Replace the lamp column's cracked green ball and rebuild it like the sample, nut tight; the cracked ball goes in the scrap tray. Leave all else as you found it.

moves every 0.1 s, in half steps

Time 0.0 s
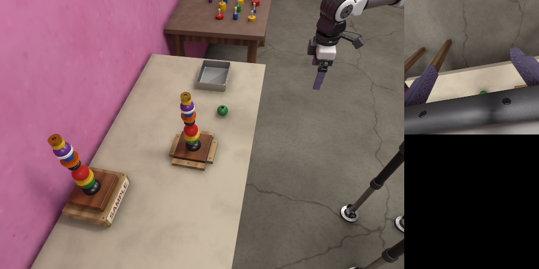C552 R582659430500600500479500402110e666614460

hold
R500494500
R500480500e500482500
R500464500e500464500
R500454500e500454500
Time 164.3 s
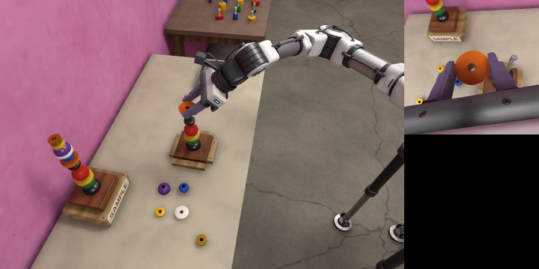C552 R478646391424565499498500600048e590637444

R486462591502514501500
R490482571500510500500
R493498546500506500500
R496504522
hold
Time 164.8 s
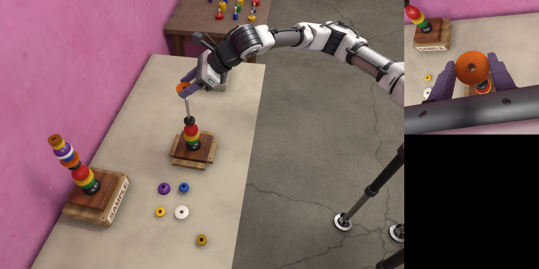C552 R476643405424565504505500600048e593635446

R500502500
hold
hold
hold
R501506498
R498516499
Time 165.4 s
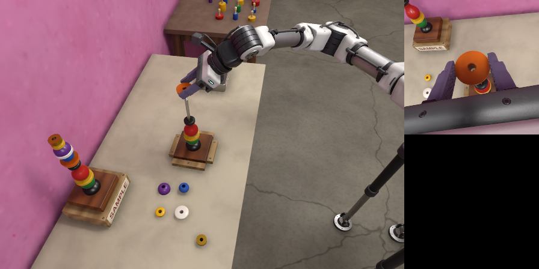C552 R476645405424565504505499600048e594636446

R498522499
R500526500
R500542500
R500562500
R500584500
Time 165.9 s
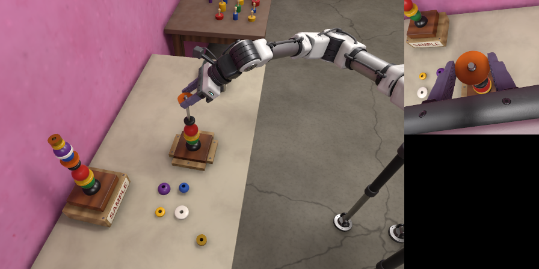C552 R476656405424565504505500600048e595642446

R500590500e514550498
R500578500e513542497
R500558500e508530497
R502538501e507518499
R502524501500502500500
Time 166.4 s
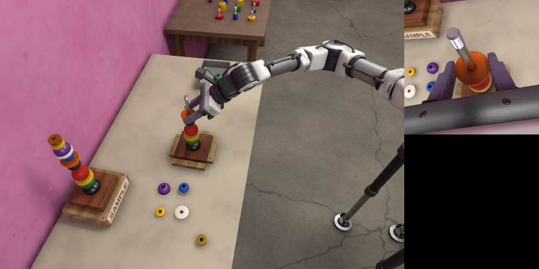C552 R476672404424565504505499600048e598651445

R500510500
hold
hold
R499502502500500500514
R500500500500500500518
hold
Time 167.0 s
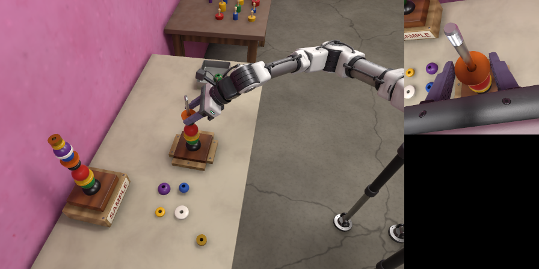C552 R476673404424565504505500600059e598652445

hold
hold
R499500502
hold
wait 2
R519494498
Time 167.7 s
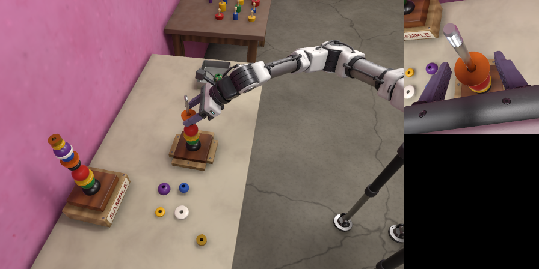C552 R476673404424565504505499600066e598652445

R537486498
R550480498
R554482495500500500486
R546492489498498499500
R529506481498496499500
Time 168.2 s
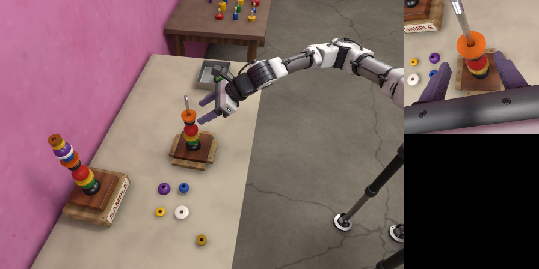C552 R488669403424565503505500600062e606652448

R514530462500492500500
R506550443500490500500
R497566429500488500500
R488574425500486500500
R482578424500486500500
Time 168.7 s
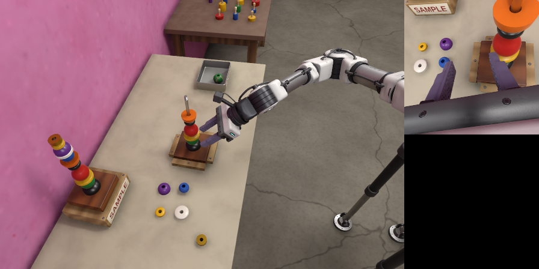C552 R487684387424565496494500600052e603660445

R479580425500486500500
R475580425500486500500
R471578428500486500500
R469574436500486500500
R469568445500488500500
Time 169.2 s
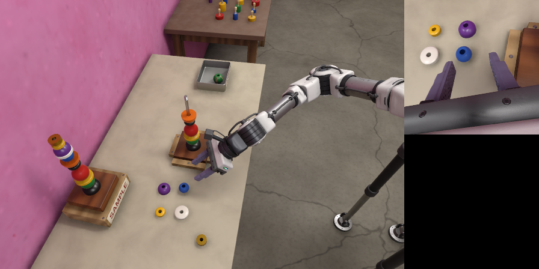C552 R480704369425565486482500598052e594669436

R472552462500492500500
R478534476500494500500
R489514490
hold
hold
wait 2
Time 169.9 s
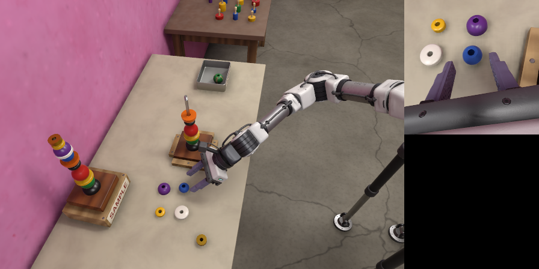C552 R477710364426565484478500598052e589672432

R487510498
R478520496
R470528492
R470528492
R474522494
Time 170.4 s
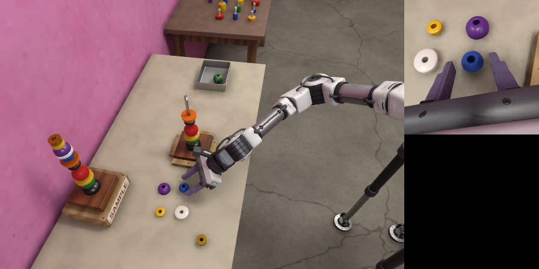C552 R471715363426565484478500598052e585673429

R482516496
R490508497
hold
hold
R502500501500500500474
hold
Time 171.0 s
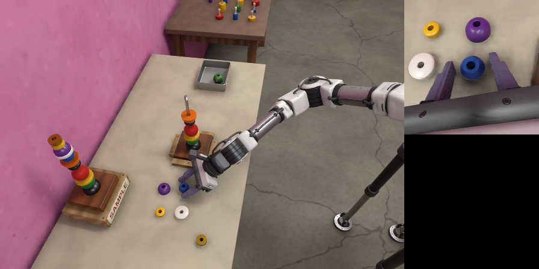C552 R469717362426565484478500598052e584674427

R500500500
hold
hold
hold
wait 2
R500480500
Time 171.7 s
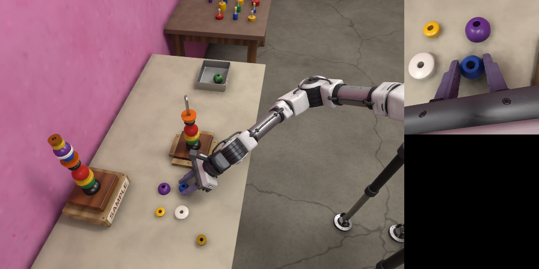C552 R469717362426565484478500598034e584674427

R499458502e496486507
R500430504500504500500
R502412510500506500500
R503398517500508500500
R504396524500510500500
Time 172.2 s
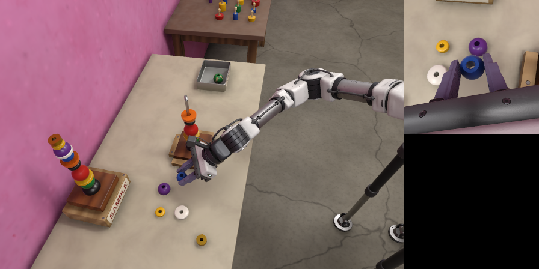C552 R469699364425565487482500598034e582666431

R506398529500510500500
R505398536500510500500
R506400543500510500500
R507402550500510500500
R508406555500510500500
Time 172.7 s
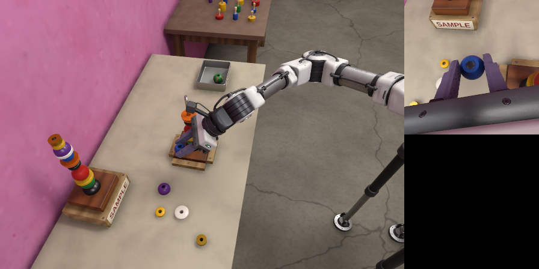C552 R470673375424565494491500600034e582652436

R511410559500508500500
R511412563500508500500
R511416568500510500500
R513422573500510500500
R512432575500510500500
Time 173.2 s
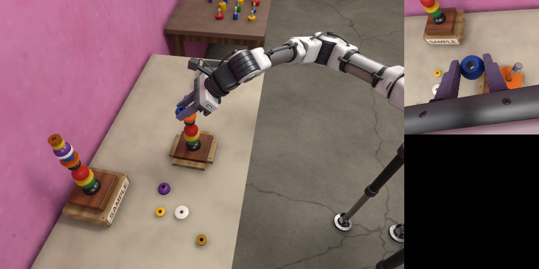C552 R473650391424565500500500600034e588640442

R511450568500508500500
R508472555500506500500
R507498539500504500500
R505514522500504500500
R502514510
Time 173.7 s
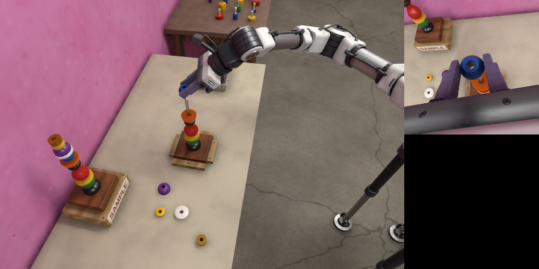C552 R476645404424565504505500600034e593638445

hold
hold
R500500500
R500502500
R500510500
R500518500
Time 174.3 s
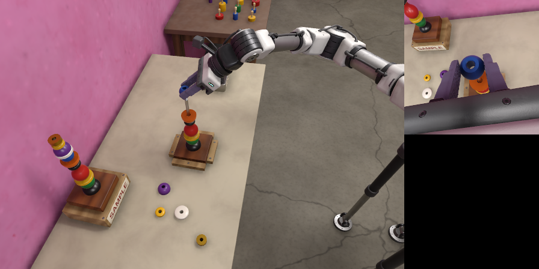C552 R476647405424565504505500600034e593639446

R498524499
R498532499
R500554500
R500574500
R500578500
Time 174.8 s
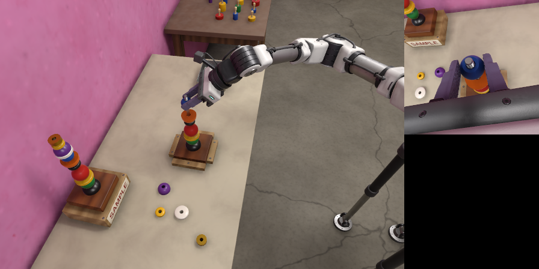C552 R476660404424565504505500600034e595646445

R500566500
R502546501
R501528498
R500514500
hold
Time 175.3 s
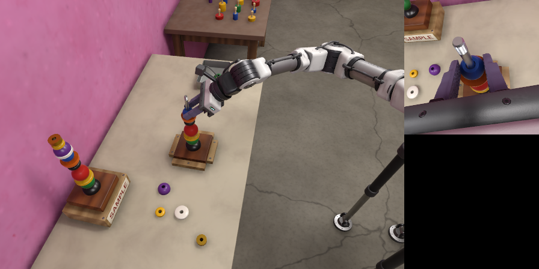C552 R476668404424565504505500600034e597653445

hold
R500502500500500500514
hold
R500500500
hold
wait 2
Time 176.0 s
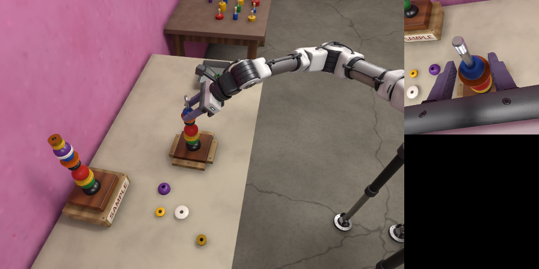C552 R476669404424565504505500600048e597653445

R500500500501500498504
hold
R500500500500500500500
hold
hold
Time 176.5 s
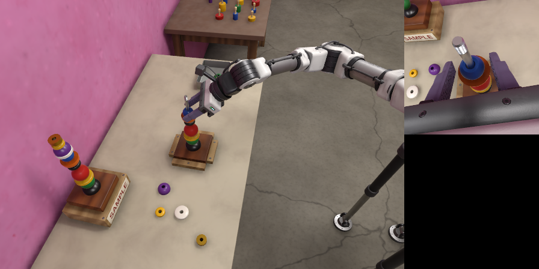C552 R476669404424565504505500600052e597653445

R518494500
R537486498
R548482497
R548486493500498500510
R541498480500496500500
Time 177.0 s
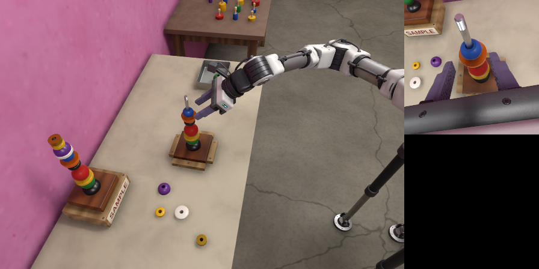C552 R486665403424565504505500600052e603652447

R530514461500492500500
R518534437500488500500
R506552420500486500500
R498562410500484500500
R494566408500484500500
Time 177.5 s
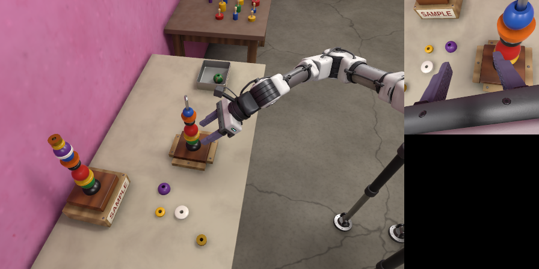C552 R488677385424565495493500600062e602659445

R490566408498484499500
R484568410498484499500
R481568412500484500500
R479570412500484500500
R476570412500484500500
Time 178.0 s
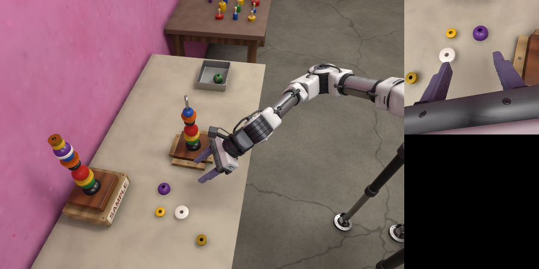C552 R484694361426565484479500598062e591667436

R474570416500484500500
R471566423500484500500
R468562433500486500500
R472546453500488500500
R478532472
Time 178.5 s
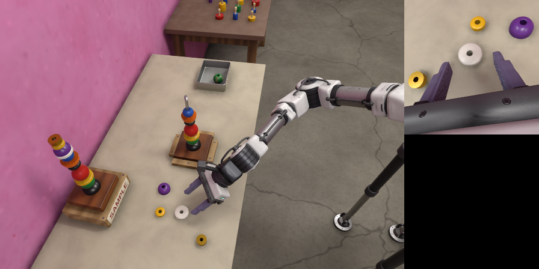C552 R476710345428565475467500594062e581673426

R488516488500496500500
hold
hold
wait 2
R490508497
R479518492
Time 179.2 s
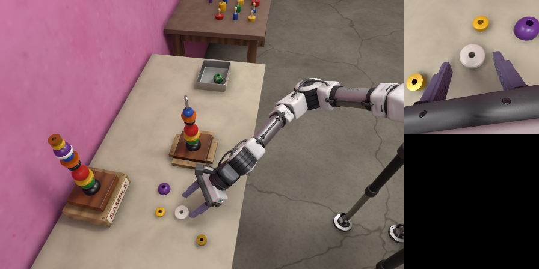C552 R475712344429565474466500594062e579673424

R472526489
R470526489
R475522492
R483516494
R491508496
